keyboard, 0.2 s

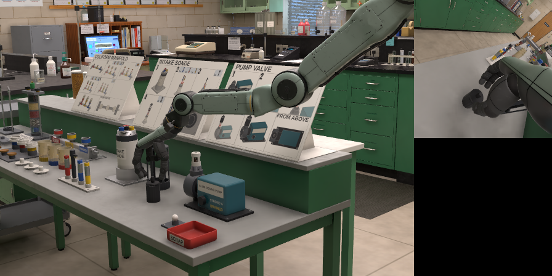R -187 486 1746, 0 100 0, -90 0 43, 51, tips 20 21 149, 30 91 150, 9 91 150, -13 49 79. Base. Camera 578, 0 21 98, 100 2 0

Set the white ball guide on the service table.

> r39 x1
